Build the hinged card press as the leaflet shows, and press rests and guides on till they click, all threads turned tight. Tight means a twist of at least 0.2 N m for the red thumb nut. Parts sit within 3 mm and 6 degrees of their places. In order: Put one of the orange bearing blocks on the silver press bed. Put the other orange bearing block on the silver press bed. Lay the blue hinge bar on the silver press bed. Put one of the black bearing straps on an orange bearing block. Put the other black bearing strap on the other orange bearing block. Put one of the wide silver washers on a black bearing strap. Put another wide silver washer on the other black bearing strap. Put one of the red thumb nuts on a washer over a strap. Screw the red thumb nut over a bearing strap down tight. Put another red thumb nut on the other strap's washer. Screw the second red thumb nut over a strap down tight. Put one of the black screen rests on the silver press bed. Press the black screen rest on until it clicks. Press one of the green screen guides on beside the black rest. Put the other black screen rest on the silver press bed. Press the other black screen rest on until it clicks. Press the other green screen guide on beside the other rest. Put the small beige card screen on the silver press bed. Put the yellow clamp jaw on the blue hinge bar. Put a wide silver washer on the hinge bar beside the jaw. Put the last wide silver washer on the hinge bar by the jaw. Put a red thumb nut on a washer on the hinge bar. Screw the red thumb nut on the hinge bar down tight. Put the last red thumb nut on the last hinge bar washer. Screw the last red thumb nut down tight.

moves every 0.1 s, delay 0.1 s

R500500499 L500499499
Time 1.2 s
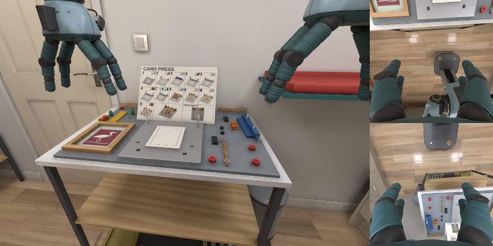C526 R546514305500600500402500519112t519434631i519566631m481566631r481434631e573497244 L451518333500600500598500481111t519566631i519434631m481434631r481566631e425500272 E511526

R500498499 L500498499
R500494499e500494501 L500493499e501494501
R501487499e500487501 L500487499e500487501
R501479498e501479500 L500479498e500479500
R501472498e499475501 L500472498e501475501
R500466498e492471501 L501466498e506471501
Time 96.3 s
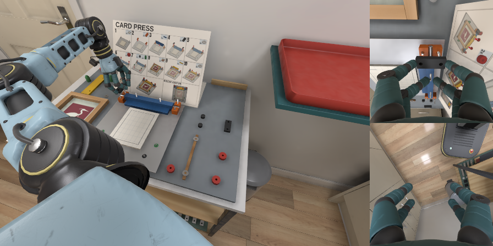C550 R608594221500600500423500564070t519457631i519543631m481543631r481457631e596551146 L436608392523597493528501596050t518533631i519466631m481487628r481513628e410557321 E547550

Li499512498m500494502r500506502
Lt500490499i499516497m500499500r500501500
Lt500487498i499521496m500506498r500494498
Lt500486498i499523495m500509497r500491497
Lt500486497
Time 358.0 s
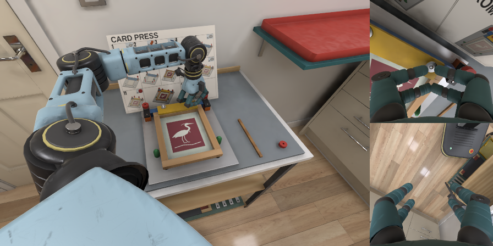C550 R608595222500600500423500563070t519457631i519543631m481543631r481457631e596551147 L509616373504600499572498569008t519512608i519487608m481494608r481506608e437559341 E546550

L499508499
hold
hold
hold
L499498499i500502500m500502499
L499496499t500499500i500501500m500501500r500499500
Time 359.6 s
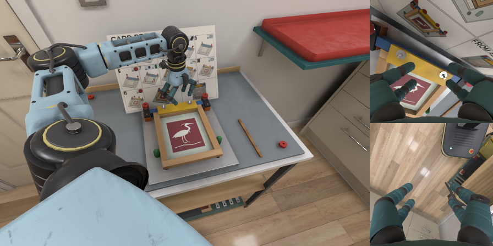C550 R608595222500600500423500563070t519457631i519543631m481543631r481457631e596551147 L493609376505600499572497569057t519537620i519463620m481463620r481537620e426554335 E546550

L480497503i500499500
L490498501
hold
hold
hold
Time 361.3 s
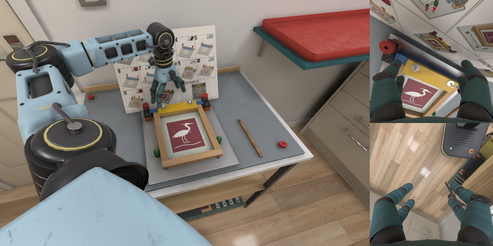C550 R608595222500600500423500563070t519457631i519543631m481543631r481457631e596551147 L484608378504600499572498569108t519562632i519437631m481437631r481563632e421552332 E546550

L464500483500496500500t500489500i500511500m500511500r500489500
L451499478500495501500t500489500i500511500m500511500r500489500e466483466
L442499474500494501500t500489500i500511500m500511500r500489500e463480457
L437499471499494501500t500490500i500511500m500511500r500490500e464482452
L435500471499494501500t500489500i500511500m500511500r500490500
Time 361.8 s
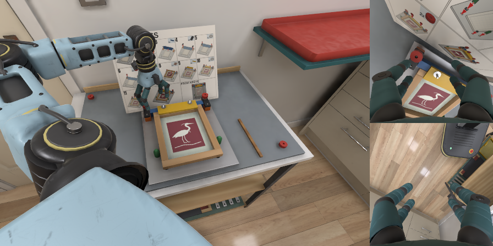C550 R608595222500600500423500563070t519457631i519543631m481543631r481457631e596551147 L468608371504600500568498573073t519544632i519455631m481454631r481546632e411546322 E546550

L435499471499494501500t500489500i500511500m500511500r500489500
L433500476499493501500t500489500i500511500m500511500r500489500
L432499482500493501500t500495500i500511500m500511500r500489500
L431499494499492501500t500494500i500505500m500505500r500495500
L432499505500492501500i500505499m500505499r500495499e493496475
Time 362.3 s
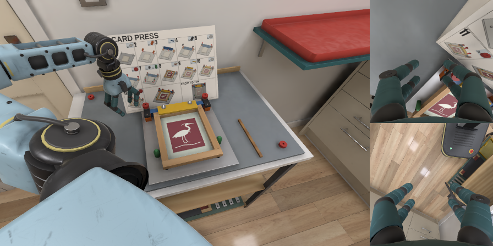C550 R608595222500600500423500563070t519457631i519543631m481543631r481457631e597551147 L440608362503600500561498579042t519530632i519471632m481470632r481530632e399538298 E546550

L435500519500492502500t500491498i500511497m500511497r500488497e497502491
L438500530500493502500t500498499i500502499m500502499r500498499
L443500540500493502500t500501500i500499500r500500501
L447500547500493502500m500497501r500503501
L450500550501493502500i500498501
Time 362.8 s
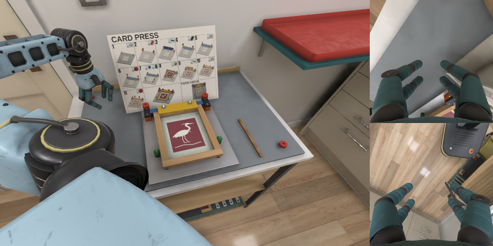C550 R608595222500600500423500563070t519457631i519543631m481543631r481457631e597551147 L418608372502600499553500585034t519525631i519475630m481474630r481526631e399539298 E546550

L452501551501494502500
L454507550501494502500
L457514547501494502500
L466523537
L477528526501497502500
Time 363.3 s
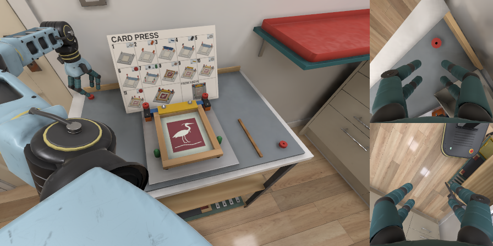C550 R608595222500600500423500563070t519457631i519543631m481543631r481457631e597551147 L398611392501600499545500589036t519526631i519473631m481473631r481526631e408546318 E546550

L488526514
L495521506
L499514502
L499509500
L500505500
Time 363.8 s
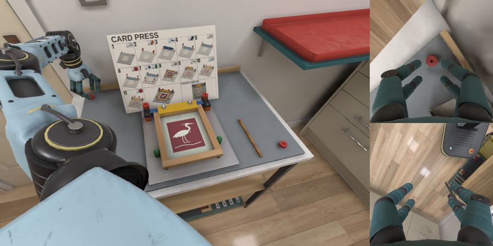C550 R608595222500600500423500563070t519457631i519543631m481543631r481457631e597551147 L394620396500600499544501590036t519526631i519473631m481473631r481526631e412549324 E546550

L500504499
hold
hold
L500499499
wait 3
L502506498
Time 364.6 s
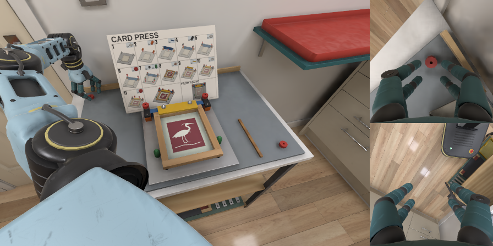C550 R608595222500600500423500563070t519457631i519543631m481543631r481457631e597551147 L394621396500600500544501590036t519526631i519473631m481473631r481526631e413549324 E546550

L504512497
L504516497
L502514497
L500509498
hold
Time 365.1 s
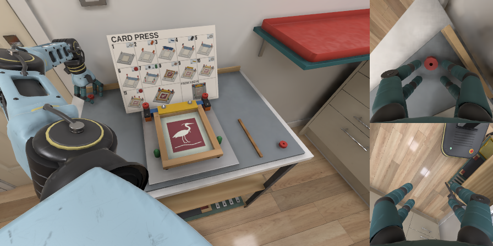C550 R608595222500600500423500563070t519457631i519543631m481543631r481457631e597551147 L395626396500600499544501590036t519526631i519473631m481473631r481526631e413550324 E546550

hold
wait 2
Lt500495500i500510500m500510500r500495500
hold
Lt500495500i500505500m500505500r500495500
Lt500495500i500504500m500504500r500495500
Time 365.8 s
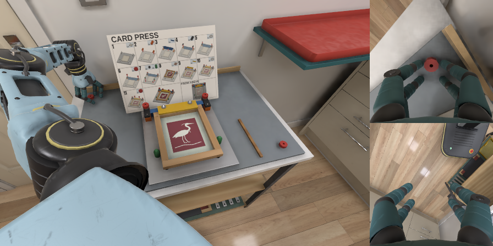C550 R608595222500600500423500563070t519457631i519543631m481543631r481457631e597551147 L395626396500600500544501590027t519523631i519480631m481480631r481523631e413550324 E546550

Lt500495500r500495500
Lt500498499i500504499m500503499r500497499
Lt500493497i500513495m500511496r500490496
Lt500488495i500521491m500518492r500482492
L500497499t500486495i500523490m500519492r500481492
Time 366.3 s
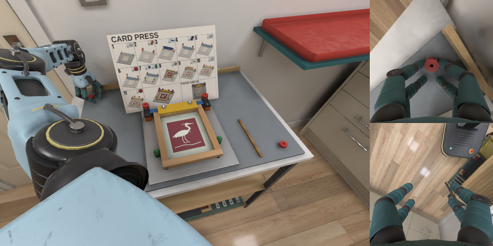C550 R608595222500600500423500563070t519457631i519543631m481543631r481457631e597551147 L395626396500600500544501590021t519519631i519482631m481485630r481516630e413550324 E546550

L500492499t500485495i500523490
L503485495500497500500i500523490r500491496
L509477489500492500500e485492483
L518474479500484500500
L530474467501475500500
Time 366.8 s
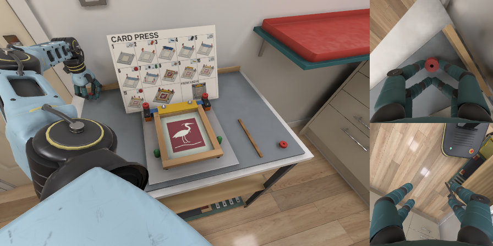C550 R608595222500600500423500563070t519457631i519543631m481543631r481457631e597551147 L397622394499600499540501592019t519518631i519483631m481495626r481507627e409548320 E546550

L538478456501468500500
L545482449500463499500
L548485447500461499500
L550487447499459499500e487480461
L552488449499458499500
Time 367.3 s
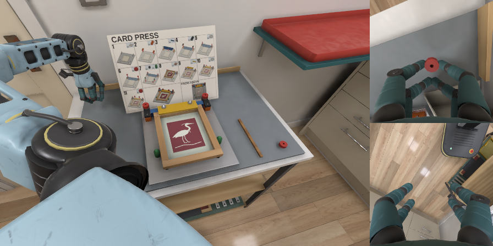C550 R608595222500600500423500563070t519457631i519543631m481543631r481457631e597551147 L410615380499600501502499600019t519518631i519483631m481495626r481507627e402540306 E546550

L555488454499456498500
L559488463499454498500
L564488474499452498500
L567488488499451499500e507499519
L568488502499452499500e511507534
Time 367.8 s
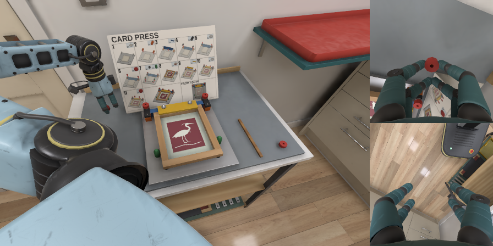C550 R608595222500600500423500563070t519457631i519543631m481543631r481457631e597551147 L432610364499600501445499584019t519518631i519483631m481495626r481507627e400533297 E546550

L568488514499454499500e516514545
L566489523499457498500e521520551
L564490528500458498500
L563490530500459499500
L558492528500462499500
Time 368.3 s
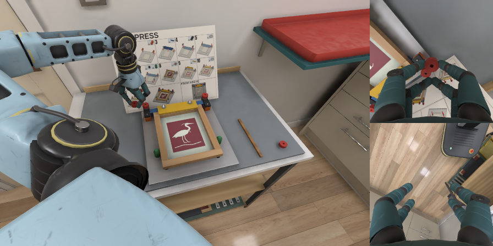C550 R608595222500600500423500563070t519457631i519543631m481543631r481457631e597551147 L461605370500600500405500531019t519518631i519483631m481495626r481507627e409541318 E546550

L551496524500467499500
L538502518501476499500
L523507510501485499500
L511509504
L503508501
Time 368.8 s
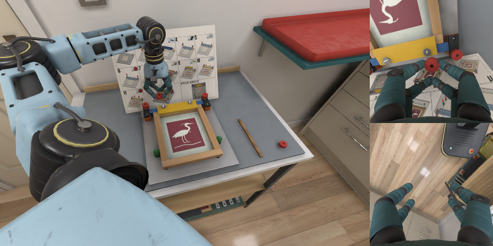C550 R608595222500600500423500563070t519457631i519543631m481543631r481457631e596551147 L477604378500600499400500496019t519518631i519483631m481495626r481507627e417549329 E546550

L501507500
hold
L500503499
hold
hold
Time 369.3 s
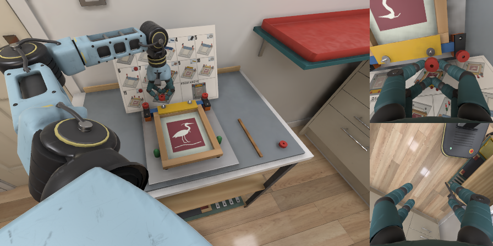C550 R608595222500600500423500563070t519457631i519543631m481543631r481457631e596551147 L478607378501600500400501493019t519518631i519483631m481495626r481507627e418549329 E546550

hold
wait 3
L500499497
L501500495
L501500493
L501500493
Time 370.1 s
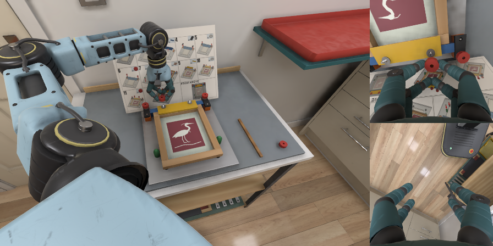C550 R608595222500600500423500563070t519457631i519543631m481543631r481457631e596551147 L478608377501600500400501494019t519518631i519483631m481495626r481507627e418549329 E546550

L501500493500500499500
L501500493
L501501493
L501501493
L500503495
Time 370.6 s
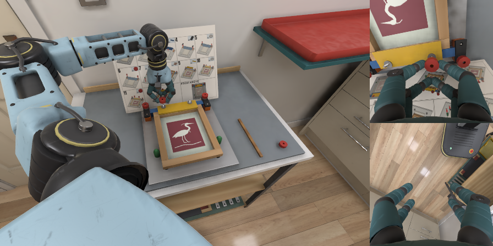C550 R608595222500600500423500563070t519457631i519543631m481543631r481457631e596551147 L479608375502600500400502493019t519518631i519483631m481495626r481507627e417548328 E546550

L500504497
L500506498
L500506499
L499508499
L499508499
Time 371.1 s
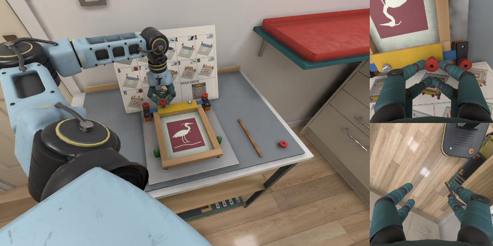C550 R608595222500600500423500563070t519457631i519543631m481543631r481457631e596551147 L479610374502600500400502493019t519518631i519483631m481495626r481507627e417548328 E546550

hold
L500503499
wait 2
Lt500486495m500508496r500492496
hold
Lt500484493i500526487m500511494r500488494
L500499499500503500500t500479491i500533482m500518489r500481490
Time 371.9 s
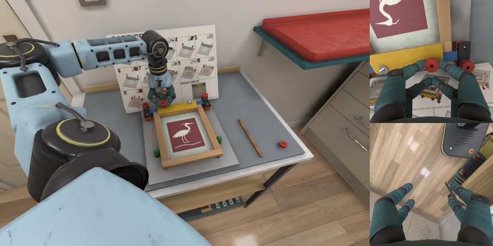C550 R608595222500600500423500563070t519457631i519543631m481543631r481457631e596551147 L479612374502600500400502493019t518518631i519483631m481495626r481507627e417548328 E546550

L501499500500508501500t500478490i500534480m500519488r500480488
L503499500500521501500
L505499499501535501500
L508499497501552501500
L509499495501566501500
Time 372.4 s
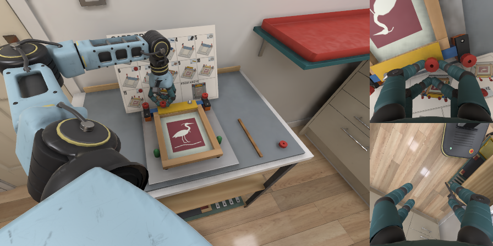C550 R608595222500600500423500563070t519457631i519543631m481543631r481457631e596551147 L480612374501600500403501525018t519518630i519483631m481496626r481506626e418549329 E546550

L510499493500574501500
L509499491500578500500
L507499489500580500500
L505499487500580500500
L502499486500580500500
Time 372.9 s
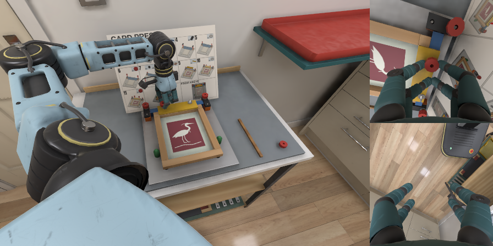C550 R608595222500600500423500563070t519457631i519543631m481543631r481457631e596551147 L483612372500600500463500593018t519518630i519483631m481496626r481506626e419550330 E546550

L499499486500580500500
L496499487500580500500
L494499488500581500500
L492499489500581500500
L490499491500581500500e492495493
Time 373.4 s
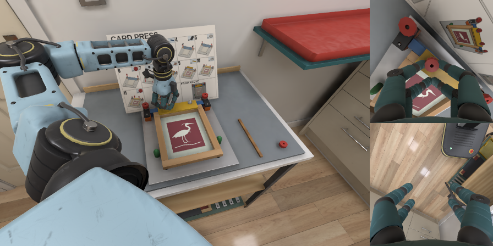C550 R608595222500600500423500563070t519457631i519543631m481543631r481457631e596551147 L482612367500600500565500576018t519518630i519483631m481496626r481506626e417548328 E546550

L489499493500580500500
L488499496500580500500
L487499498500580500500
L487499501500580500500
L488499504500581500500
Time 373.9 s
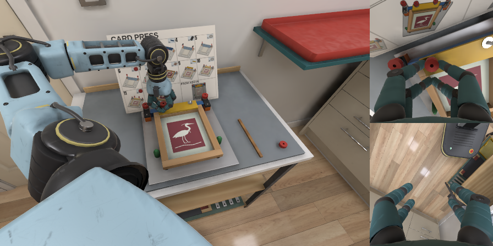C550 R608595222500600500423500563070t519457631i519543631m481543631r481457631e596551147 L478612366500600500597500478018t519518630i519483631m481496626r481506626e414546325 E546550

L490499506500581500500
L492499508500581500500
L494499509500580500500
L496499510500580500500
L499499511500580500500
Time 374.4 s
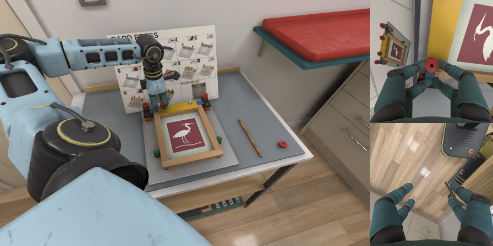C550 R608595222500600500423500563070t519457631i519543631m481543631r481457631e596551147 L475612369500600500525500403018t519518630i519483631m481496626r481506626e413544324 E546550

L502499511500581500500
L504499510500577500500
L503499507501557500500
hold
hold
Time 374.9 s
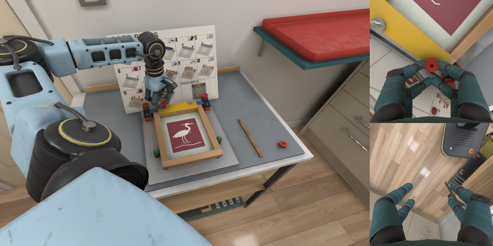C550 R608595222500600500423500563070t519457631i519543631m481543631r481457631e596551147 L476612373500600500434500425018t519518630i519483631m481496626r481506626e415546326 E546550

hold
L499499499
hold
Lt500483494i500527487m500515492r500485492
L499499499500497500500t500494499i500510497m500505498r500495498
L499499498500492500500t500501500i500499500m500499500r500501500
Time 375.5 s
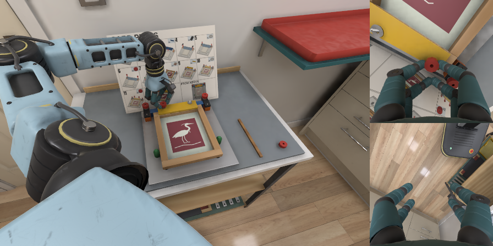C550 R608595222500600500423500563070t519457631i519543631m481543631r481457631e596551147 L476612373500600501429501429018t519518630i519483631m481495627r481506627e415546327 E546550

L497499497500479500500t500503500i500497500m500497500r500503500e498502499
L496500495500465500500t500505500i500495500m500495500r500505500
L496499492500448500500t500506500i500495500m500488502r500511502
L496499489500435500500t500503500m500487503r500512503
L498499487500427500500m500488503r500511503
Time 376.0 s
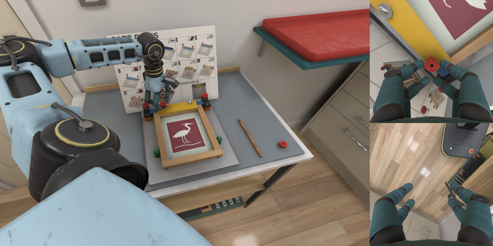C550 R608595222500600500423500563070t519457631i519543631m481543631r481457631e596551147 L475612372500600500463500407031t519524631i519477631m481487628r481514628e415546326 E546550

L500500486500424499500t500499500m500492502
L502500487500423499500r500504501
L505499488500423499500m500497501
L507499490500422500500r500502501
L509499491500422500500
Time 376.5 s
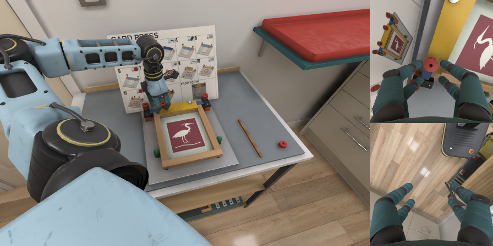C550 R608595222500600500423500563070t519457631i519543631m481543631r481457631e596551147 L475612367500600500561500420032t519524631i519476631m481477631r481523630e413544324 E546550

L510500493500422500500
L512499496500422500500
L512500498500422499500
L512499501500422499500
L511500503500422500500
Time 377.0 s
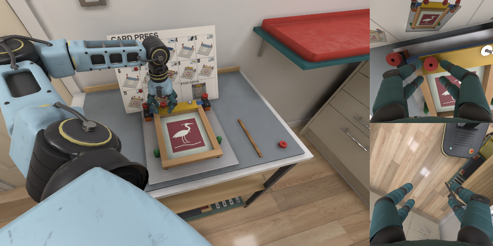C550 R608595222500600500423500563070t519457631i519543631m481543631r481457631e596551147 L480612366500600500597500524032t519524631i519476631m481476631r481524631e415546326 E546550

L510499506500422500500
L508499508500422500500
L506499510500422500500
L504500511500422500500
L501500511500422500500
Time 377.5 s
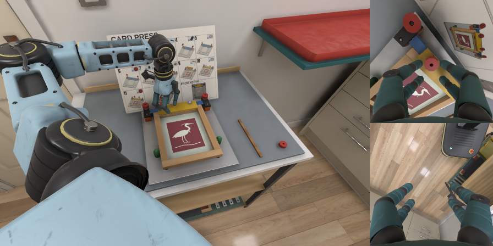C550 R608595222500600500423500563070t519457631i519543631m481543631r481457631e596551147 L484612369500600500526500596032t519524631i519476631m481476631r481524631e418549330 E546550

L499500511500422500500
L496499510501423500500
L494499510501422500500
L492499509501422500500
L490499507500422500500
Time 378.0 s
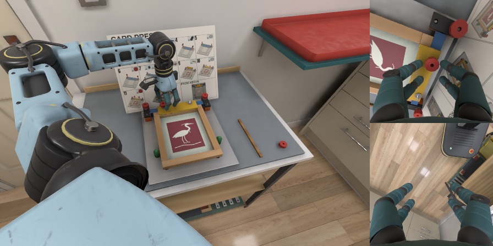C550 R608595222500600500423500563070t519457631i519543631m481543631r481457631e596551147 L482612373500600500429500570032t519524631i519476631m481476631r481524631e419550330 E546550

L488500505500422500500
Re500500500 L487500502500423500500e494498495
L487499500500426500500
L491499499500446500500
L495499498500468500500
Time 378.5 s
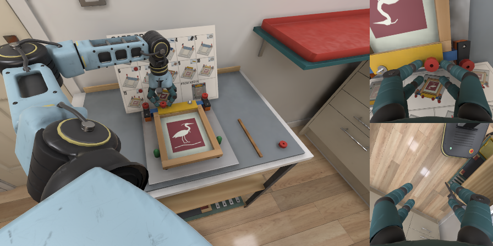C550 R608595222500600500423500563070t519457631i519543631m481543631r481457631e596551147 L478612375500600500401500485032t519524631i519476631m481476631r481524631e418549329 E546550

hold
hold
hold
hold
L500499499500503500500t500495500i500505500m500505500r500494500
L501499500500508500500t500490500
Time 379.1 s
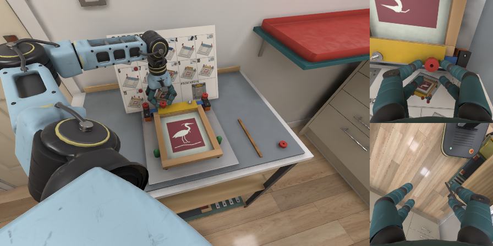C550 R608595222500600500423500563070t519457631i519543631m481543631r481457631e596551147 L478612374500600500406500467032t519524631i519476631m481476631r481524631e417549328 E546550

L503500500500521500500t500496500i500505500m500505500
L505500500500535499500t500501500i500505500m500505500r500494500
L508500500500552500500i500501500m500505500r500495500
L510500499501564500500t500495498i500506498m500505498r500495498
L510499496501572500500t500486495i500519492m500516493r500483492
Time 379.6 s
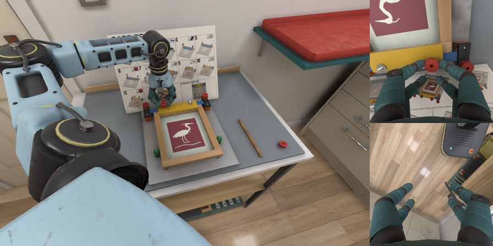C550 R608595222500600500423500563070t519457631i519543631m481543631r481457631e596551147 L479612375500600500400500498024t519521631i519481631m481483631r481516631e418549329 E546550

L510499493500576500500t500478491i500530485m500526486r500473485
L509499491500578500500t500477490i500533482m500526485r500473484
L508499489500578500500t500477490i500534481r500480488
L506499487500578500500
L503499486500578500500
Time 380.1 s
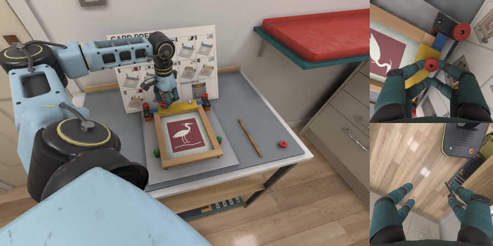C550 R608595222500600500423500563070t519457631i519543631m481543631r481457631e596551147 L483612373500600500445500584018t519517630i519483631m481494627r481505626e419550330 E546550

L500499486500578500500
L498499486500578500500
L495499487500578500500
L493499488500578500500
L491499490500578500500e492494493
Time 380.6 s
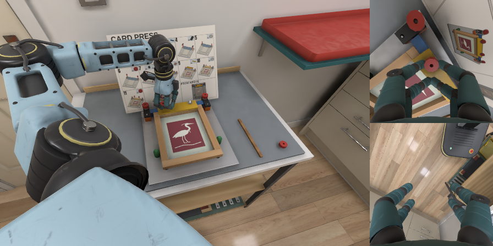C550 R608595222500600500423500563070t519457631i519543631m481543631r481457631e596551147 L483612367500600500555500583018t519517630i519483631m481494627r481505626e417548328 E546550

L489499492500578500500e492495492
L488499494500578500500
L487499497500578500500
L487499500500578500500
L488499502500578500500
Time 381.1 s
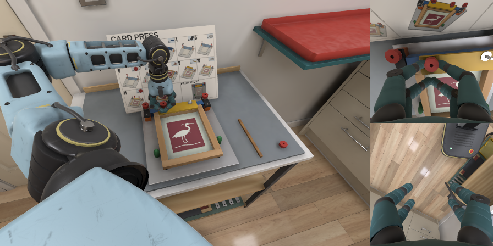C550 R608595222500600500423500563070t519457631i519543631m481543631r481457631e596551147 L479612365500600500600500503018t519517630i519483631m481494627r481505626e414546326 E546550

L489499505500578500500
L490499507501578500500
L492499509501578500500
L494499510501578500500
L497499511500578500500
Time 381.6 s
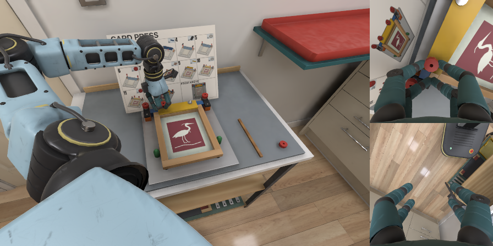C550 R608595222500600500423500563070t519457631i519543631m481543631r481457631e596551147 L475612368500600500552500414018t519517630i519482631m481494627r481505626e413544324 E546550

L499499511500578500500
L502499511500578500500
L504499510501574500500
L504499506501555500500
hold
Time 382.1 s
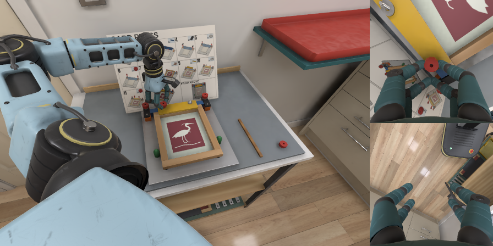C550 R608595222500600500423500563070t519457631i519543631m481543631r481457631e596551147 L475612373500600500444500417018t519517630i519483631m481494627r481505626e415546326 E546550

L501499501500514500500
hold
hold
hold
hold
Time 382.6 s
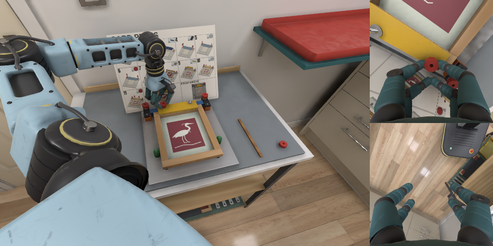C550 R608595222500600500423500563070t519457631i519543631m481543631r481457631e596551147 L476613373500600500429500430018t519517630i519482631m481494627r481505626e416546327 E546550

L499499499500497500500t500483493i500527487m500516491r500485491
L498499498500492500500t500494498i500510497m500505497r500495497
L497499496500479500500t500501500i500499500m500499500r500501500
L496499494500465500500t500503500i500497500m500497500r500503500e495500496
L495499492500448500500t500505500i500495500m500495500r500505500
L496499489500436500500t500506500i500495499m500489502r500512502
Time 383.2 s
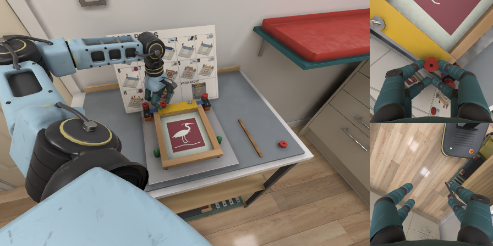C550 R608595222500600500423500563070t519457631i519543631m481543631r481457631e596551147 L475612373500600500443500418023t519519630i519480631m481492627r481507627e415546326 E546550

L498500488500427500500t500503500m500488503r500513503
L500500487500424500500i500499500m500489503r500512503
L502499487500422500500m500493502r500508502
L505499488500422500500t500500501m500495502r500505502
L507499489500422500500
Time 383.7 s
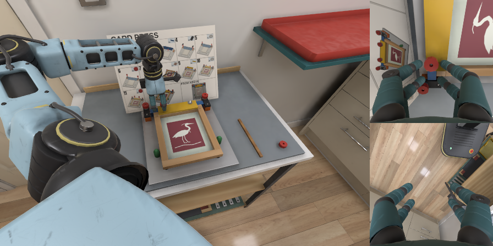C550 R608595222500600500423500563070t519457631i519543631m481543631r481457631e596551147 L475613369500600500532500405032t519524630i519476631m481479630r481521630e413545324 E546550

L509499491500422500500
L511499493500422500500
L512499496500422499500
L512500498500422499500
L512500501500422500500
